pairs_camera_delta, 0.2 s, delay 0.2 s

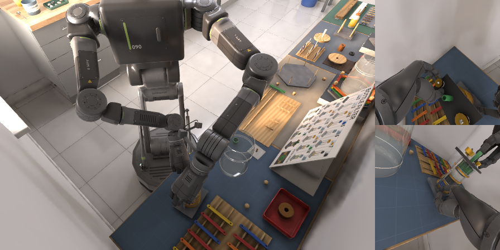R -8 198 961, 7 75 66, 23 63 -74, 0, tips 32 78 95, 29 110 121, 6 40 64, -10 37 59, -22 37 54. L -12 224 745, 2 61 80, 70 -57 42, 25, tips 14 -27 124, 24 -67 125, 6 -66 125, -10 -42 56, -22 -42 51. Base. Camera 893, -2 -61 -79

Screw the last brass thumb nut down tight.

R: position x=-2 y=+2 z=+5 rotation rx=+1.4 ry=-0.5 rz=+0.5 thumb thumb_x=+0 thumb_y=+0 thumb_z=+0 index index_x=-1 index_y=-9 index_z=+4 middle middle_x=+0 middle_y=+0 middle_z=+1 ring ring_x=+0 ring_y=+0 ring_z=+0 little little_x=+0 little_y=+0 little_z=+1 | L: position x=-1 y=-1 z=+0 rotation rx=+0.0 ry=+0.0 rz=+0.1 grip=-1 thumb thumb_x=+0 thumb_y=+0 thumb_z=+0 index index_x=+0 index_y=+0 index_z=+0 middle middle_x=+0 middle_y=+2 middle_z=-1 ring ring_x=+0 ring_y=+0 ring_z=+0 little little_x=+0 little_y=+0 little_z=+0 | base forward=+0 left=+0 turn_left=+0.0
